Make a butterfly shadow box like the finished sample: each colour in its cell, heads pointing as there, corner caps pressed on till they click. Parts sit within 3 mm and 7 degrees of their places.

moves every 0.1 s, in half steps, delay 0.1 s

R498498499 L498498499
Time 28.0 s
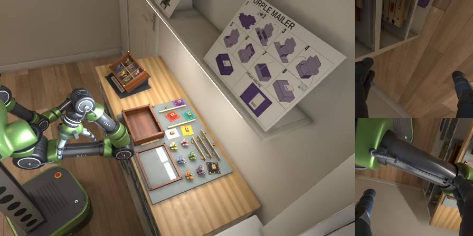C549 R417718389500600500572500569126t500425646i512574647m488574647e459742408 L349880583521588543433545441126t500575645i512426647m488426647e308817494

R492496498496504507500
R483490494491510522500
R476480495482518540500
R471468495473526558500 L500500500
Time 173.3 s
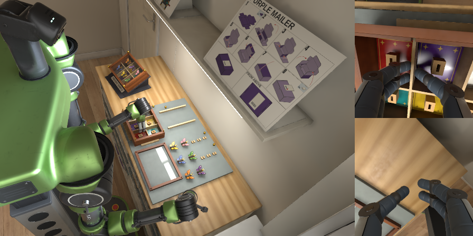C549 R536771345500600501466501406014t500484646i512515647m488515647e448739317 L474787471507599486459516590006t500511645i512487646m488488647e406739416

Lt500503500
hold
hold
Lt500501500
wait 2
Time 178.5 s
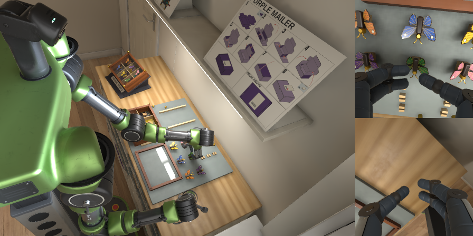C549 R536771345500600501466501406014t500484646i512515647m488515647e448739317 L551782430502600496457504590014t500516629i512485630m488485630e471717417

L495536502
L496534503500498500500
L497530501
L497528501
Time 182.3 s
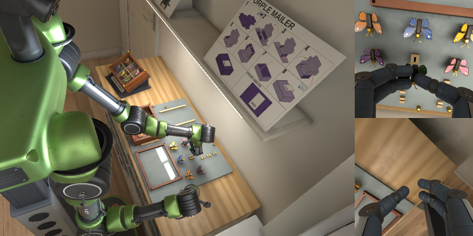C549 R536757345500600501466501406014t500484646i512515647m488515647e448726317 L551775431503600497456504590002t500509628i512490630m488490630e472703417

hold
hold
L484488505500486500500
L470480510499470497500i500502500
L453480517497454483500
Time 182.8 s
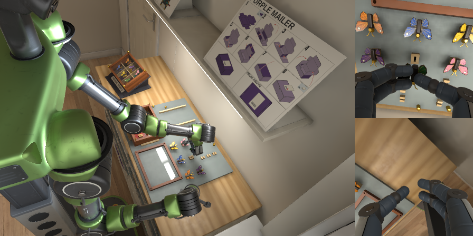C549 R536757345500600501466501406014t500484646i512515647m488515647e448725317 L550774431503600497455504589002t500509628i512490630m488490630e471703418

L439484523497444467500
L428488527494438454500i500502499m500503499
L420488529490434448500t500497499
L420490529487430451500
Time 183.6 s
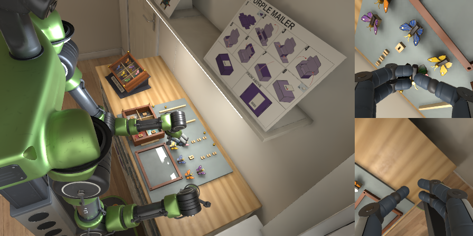C549 R536757345500600501466501406014t500484646i512515647m488515647e448725317 L530770439544590503416540537001t500509628i512490631m488490630e435722421

L435498523470418480500
L437498522467418486500
L439498523465418489500
L441500524465418494500
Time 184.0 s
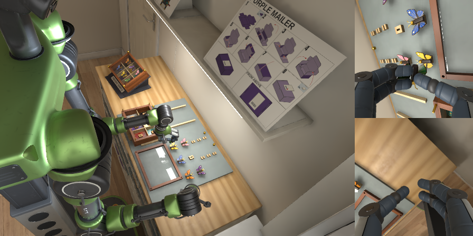C549 R536757345500600501466501406014t500484646i512515647m488515647e448725317 L519770443552584512417554488001t500509628i512490631m488490630e421725421

L441502524465418498500
L442502522465418503500
L439500523464418504500
L436502524464418509500
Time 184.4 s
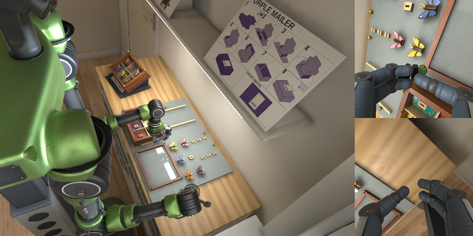C549 R536757345500600501466501406014t500484646i512515647m488515647e448725317 L510770447547586519436548441001t500509628i512490631m488490630e414725419

L436500526465418512500
L433502527465418516500
L429504529466418519500
L426506532468420520500
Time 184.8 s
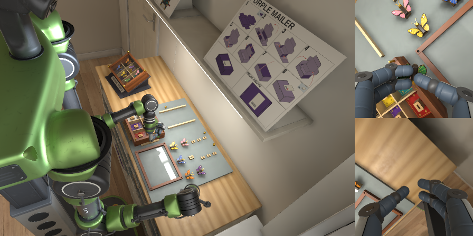C549 R536757345500600501466501406014t500484646i512515647m488515647e448725317 L499771451532593519470529409001t500509628i512490631m488490630e410725418

L421508532470420523500
L418512535471422526500
L418516535475426528500
L432522528479438523500
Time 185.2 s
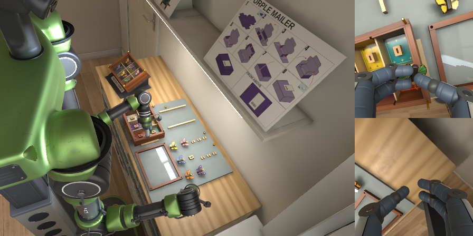C549 R536757345500600501466501406014t500484646i512515647m488515647e448725317 L486772457512598512513510401001t500509628i512490631m488490630e408725416

L449524521487454516500
L470518512493472510500
hold
hold
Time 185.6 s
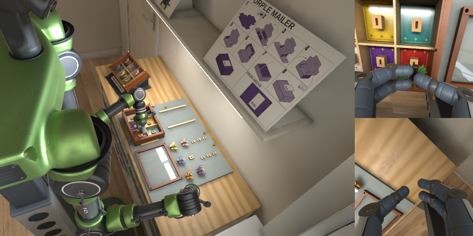C549 R536757345500600501466501406014t500484646i512515647m488515647e448725317 L476776461499600504541504409001t500509628i512490631m488490630e407725415

L498500499502500501500
hold
hold
hold
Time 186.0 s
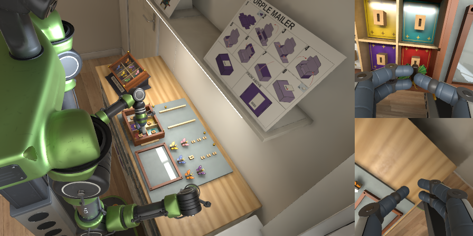C549 R536757345500600501466501406014t500484646i512515647m488515647e448725317 L475777461498600504543504410001t500509628i512490631m488490630e407725415

L496510498
L493522496503500499500
L493532496
L495536497
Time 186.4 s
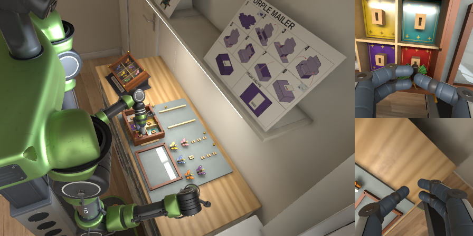C549 R536757345500600501466501406014t500484646i512515647m488515647e448725317 L475779461498600504543505410001t500509628i512490631m488490630e407725415

L498532499
L500526500
L500520500
L500516500
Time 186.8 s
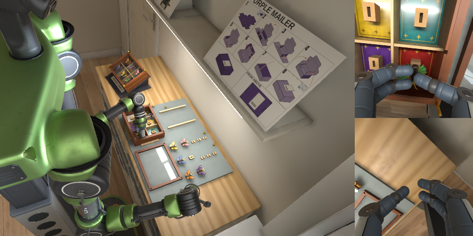C549 R536757345500600501466501406014t500484646i512515647m488515647e448725317 L474784461498600505543505410001t500509628i512490631m488490630e406725414

L498510499
hold
hold
hold
hold
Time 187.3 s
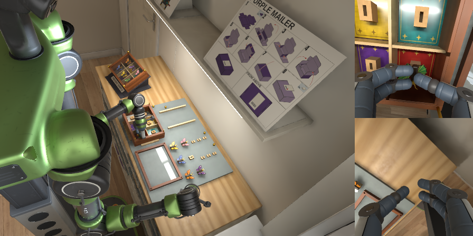C549 R536757345500600501466501406014t500484646i512515647m488515647e448725317 L475786461498600505543505410001t500509628i512490631m488490630e406725414

Li500502500
Lt500499500i500501500m500501500
Lt500501500i500499500m500499500
Lt500502500i500497500m500498500
Lt500503500m500497500
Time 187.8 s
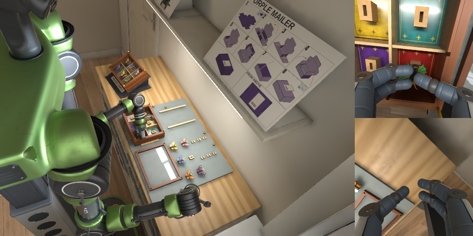C549 R536757345500600501466501406014t500484646i512515647m488515647e448725317 L475786461498600505543505410001t500509628i512490631m488490631e406725414

Lt500503500
hold
Lt500502501
Lt500502501
hold
Lt500503501
hold
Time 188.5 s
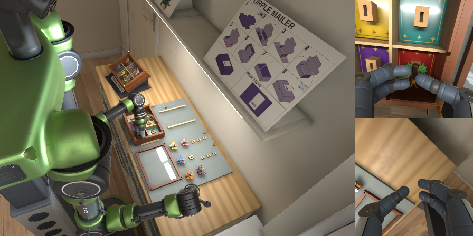C549 R536757345500600501466501406014t500484646i512515647m488515647e448725317 L474786461498600505543505410007t500512628i512488631m488487631e406725414

hold
L499480497t500505501i500498500m500498500
L501462498
L515448496
L534446495t500500501m500499500
L569454492
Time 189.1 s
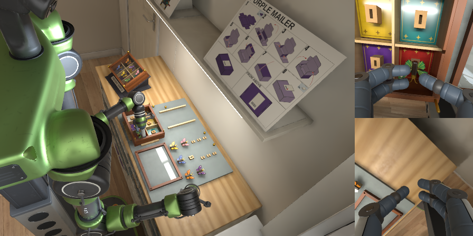C549 R536757345500600501466501406014t500484646i512515647m488515647e448725317 L475781461498600505543505410014t500516629i512486631m488486631e406725414

L599462490
L623476486
L633484484498500499500
L636494483
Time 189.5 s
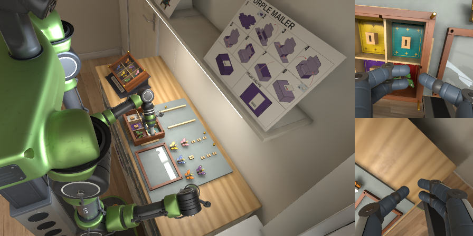C549 R536757345500600501466501406014t500484646i512515647m488515647e448725317 L490775459498600505543506410013t500516630i512486631m488485631e414725421

L636500483
L636508483498498499500
L633512484
L633518484
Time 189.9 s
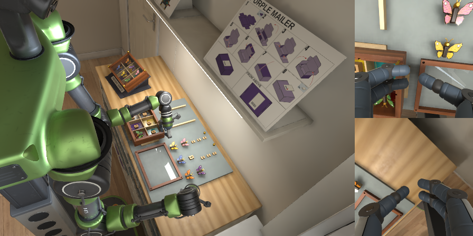C549 R536757345500600501466501406014t500484646i512515647m488515647e448725317 L513775457497600504543505410013t500516630i512486631m488485631e431722429

L626524485
L603530487
L572532491
L538524495
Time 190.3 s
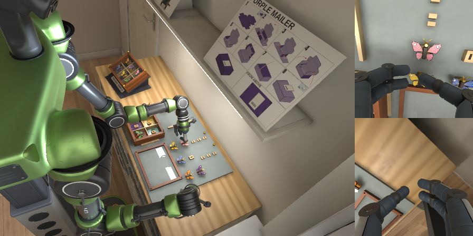C549 R536757345500600501466501406014t500484646i512515647m488515647e448725317 L534779454497600504544505410013t500516630i512486631m488485631e449716434

hold
hold
hold
hold
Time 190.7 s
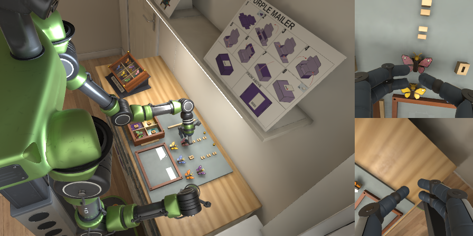C549 R536757345500600501466501406014t500484646i512515647m488515647e448725317 L540782454497600504544505410013t500516630i512486631m488485631e454713435

hold
L498514499500502500500
L498530499
L498538499500504500500
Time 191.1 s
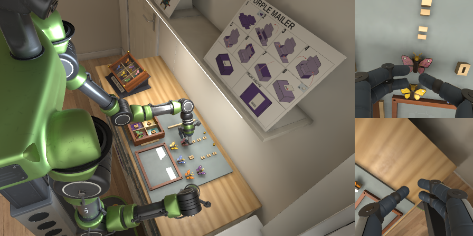C549 R536757345500600501466501406014t500484646i512515647m488515647e448725317 L540783454498600504543505410013t500516630i512486631m488485631e454713436

L498536499
L498532499
L498528499
L498518499
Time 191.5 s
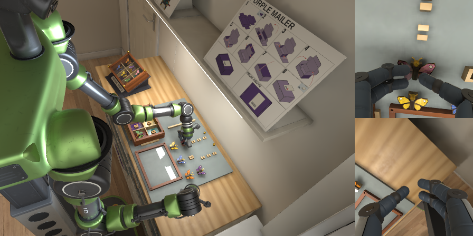C549 R536757345500600501466501406014t500484646i512515647m488515647e448725317 L540789454498600504542505409013t500516630i512486631m488485631e455712436

Lt500501500i500499500
hold
Lt500503501
hold
Lt500504502i500498501m500499501
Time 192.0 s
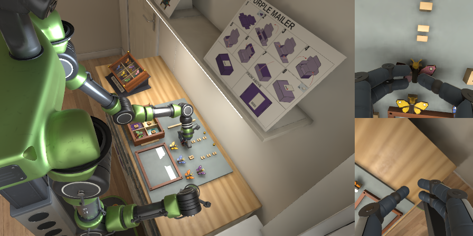C549 R536757345500600501466501406014t500484646i512515647m488515647e448725317 L540790454498600504542505409011t500514628i512486630m488486630e456711436

L496506498t500497502i500504501m500504501
hold
Lt500496501i500504500m500504500
Lt500501501i500505500m500505500
Li500500501m500505500
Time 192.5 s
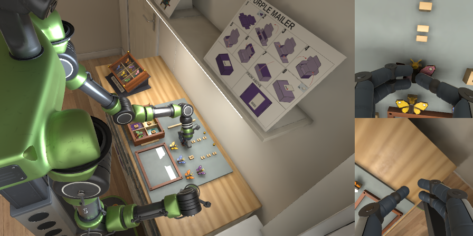C549 R536757345500600501466501406014t500484646i512515647m488515647e448725317 L540790453498600504542505409004t500511629i512490630m488490630e456711436

Lm500502500
Lt500498499i500500499m500500499
Lt500496498i500502498m500501498
L496502498i500502499m500501499
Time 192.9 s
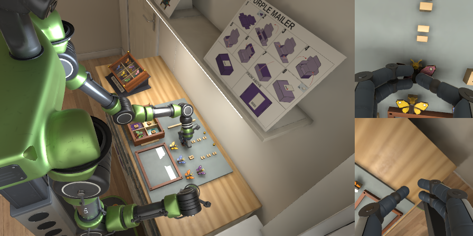C549 R536757345500600501466501406014t500484646i512515647m488515647e448725317 L540790454498600504542505409003t500511629i512491630m488492631e456711436

L496496500
L496490500t500498500
L496488500
L496488498t500497499i500503499m500503498
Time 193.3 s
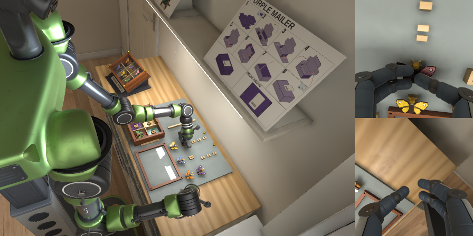C549 R536757345500600501466501406014t500484646i512515647m488515647e448725317 L540790454498600504542505409001t500509628i512491630m488491630e456712436

L496492498
hold
hold
Lm500501500
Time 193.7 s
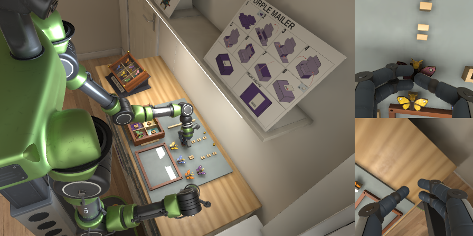C549 R536757345500600501466501406014t500484646i512515647m488515647e448725317 L540789453498600504542505409000t500509628i512491631m488493629e455712436

Li500504498
L498496499t500497498
L498488499
L496478500
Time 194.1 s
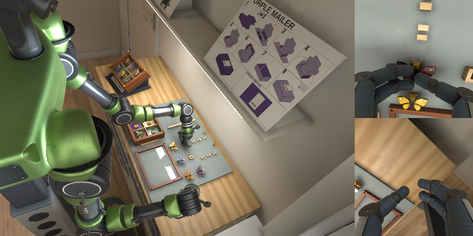C549 R536757345500600501466501406014t500484646i512515647m488515647e448725317 L540789453498600504542505409000t500509628i512491631m488494629e455712436

L489460504
L476446508
L452434516
L425430525
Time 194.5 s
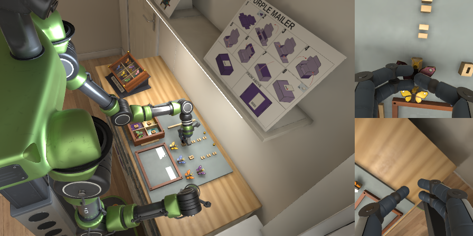C549 R536757345500600501466501406014t500484646i512515647m488515647e448725317 L538783454498600504542504409000t500509628i512491631m488494629e453713435

L405432533
L394438536
L387450537
L384460540
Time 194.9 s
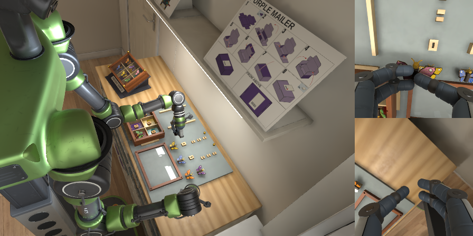C549 R536757345500600501466501406014t500484646i512515647m488515647e448725317 L525772459498600504542504409000t500509628i512491631m488494629e441719434

L379476540
L382492539500498500500
L395518535
L414538528
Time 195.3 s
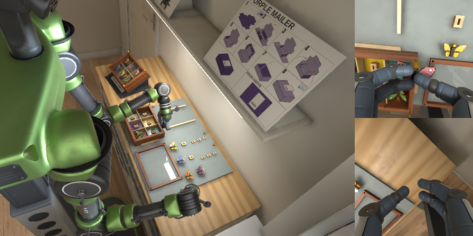C549 R536757345500600501466501406014t500484646i512515647m488515647e448725317 L505767465499600504542504409000t500509628i512491631m488494629e428723431

L442552518
L466552510
L485538504
hold
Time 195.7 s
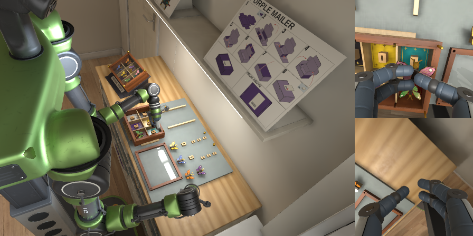C549 R536757345500600501466501406014t500484646i512515647m488515647e448725317 L494774469499600504543504410000t500509628i512491631m488494629e421724427

hold
hold
hold
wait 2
L499498497
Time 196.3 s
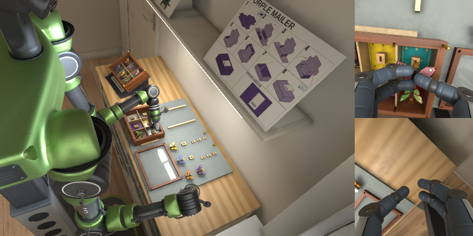C549 R536757345500600501466501406014t500484646i512515647m488515647e448725317 L493777469498600504543504410000t500509628i512491631m488494629e421724427

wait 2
L503510499501500503500
L504522500503498504500
L504532500
L500534500
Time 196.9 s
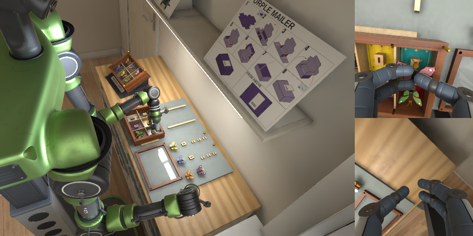C549 R536757345500600501466501406014t500484646i512515647m488515647e448725317 L494779469497600505543505410000t500509628i512491631m488494629e421724427

L498532499
L498526499
L498520499
L498514499
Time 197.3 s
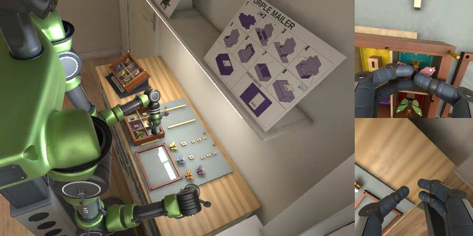C549 R536757345500600501466501406014t500484646i512515647m488515647e448725317 L494784469497600505544506410000t500509628i512491631m488494629e422724428

L498510499
hold
hold
hold
